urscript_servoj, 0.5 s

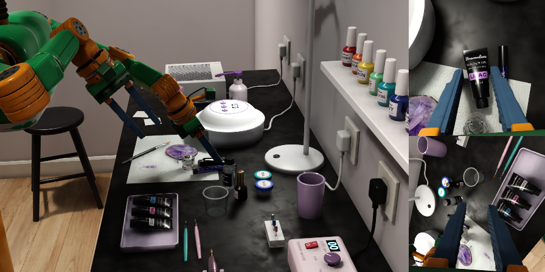R joints 101 64 -78 144 -102 91 152, 358 -167 970, 55 4 -84, -79 -29 -53, 30. L joints 61 11 -77 71 32 -78 -104, 501 73 777, 48 13 -87, 25 -97 0, 37. Torso joints 741. Camera 441 -1157 1391, 3 91 -41, 100 -5 -4
servoj([1.7587, 1.1149, -1.3657, 2.5191, -1.7850, 1.5829, 2.6555]) # right
rq_move(161) # right
servoj([1.0650, 0.1951, -1.3428, 1.2403, 0.5544, -1.3674, -1.8171]) # left
rq_move(137) # left
set_torso([0.741])

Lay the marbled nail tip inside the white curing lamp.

servoj([1.1033, 0.2112, -1.3201, 1.2986, 0.5844, -1.4334, -1.8238]) # left
